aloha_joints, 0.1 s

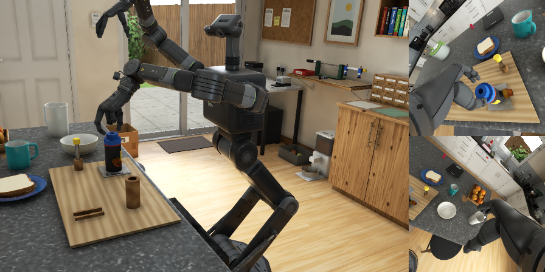R joints 133 33 -74 74 -92 108 -139, 465 -195 473, 0 0 -100, 100 0 0, 96, tips 15 -12 123, 21 106 124, 4 106 125, -13 107 122, -28 104 102. L joints 111 32 -98 95 69 -86 83, 560 149 172, 1 0 -100, -94 -35 -1, 49, tips 17 -13 125, 24 -78 125, 6 -78 125, -10 -42 57, -22 -41 53. Torso joints 304. Base. Camera 776 1404 565, -40 -86 -31, -91 41 3
[1.937, 0.563, -1.708, 1.649, 1.206, -1.504, 1.445, 0.51, 0.017, -0.013, 0.125, 0.024, -0.078, 0.125, 0.006, -0.078, 0.125, -0.010, -0.042, 0.057, -0.022, -0.041, 0.053, 2.318, 0.570, -1.292, 1.285, -1.604, 1.889, -2.423, 1.00, 0.015, -0.012, 0.123, 0.021, 0.106, 0.124, 0.004, 0.106, 0.125, -0.013, 0.107, 0.122, -0.028, 0.104, 0.102, 0.304, 0.000, 0.000, 0.000]

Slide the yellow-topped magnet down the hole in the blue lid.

[1.938, 0.464, -1.690, 1.462, 1.229, -1.481, 1.338, 0.57, 0.015, -0.011, 0.124, 0.024, -0.081, 0.125, 0.006, -0.082, 0.125, -0.010, -0.040, 0.062, -0.021, -0.039, 0.057, 2.317, 0.570, -1.293, 1.284, -1.605, 1.888, -2.425, 1.00, 0.015, -0.012, 0.123, 0.021, 0.106, 0.124, 0.004, 0.106, 0.125, -0.013, 0.107, 0.122, -0.028, 0.104, 0.102, 0.304, 0.000, 0.000, 0.000]
